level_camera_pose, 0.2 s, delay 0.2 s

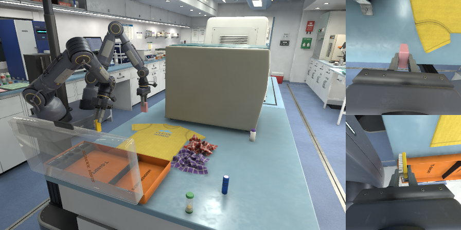R -406 438 1100, -19 87 -46, 93 0 -38, 21. L -196 456 1468, 0 100 0, -42 0 -91, 23. Base. Camera 579, 1 34 94, 100 -2 0
R399610525481587454593500462021 L451614617500600500458500409023 B500500500

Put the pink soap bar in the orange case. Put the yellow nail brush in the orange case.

R392607507481587454593500462018 L447610611500600500434500425020
